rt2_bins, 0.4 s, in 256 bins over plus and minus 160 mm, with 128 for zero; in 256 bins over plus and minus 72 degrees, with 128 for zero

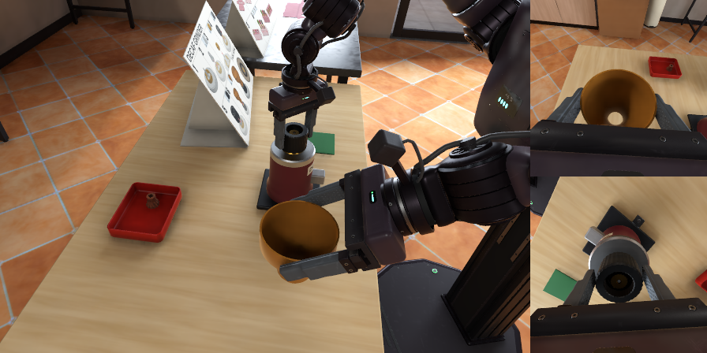R 524 -129 170, 0 0 -100, 90 43 0, 68. L 604 230 284, 79 -25 -56, -29 -96 0, 94. Base. Camera 693 513 641, -12 -74 -67, -99 15 2

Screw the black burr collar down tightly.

0 128 128 128 128 128 84 205 128 128 128 128 128 128 50 128 128 128
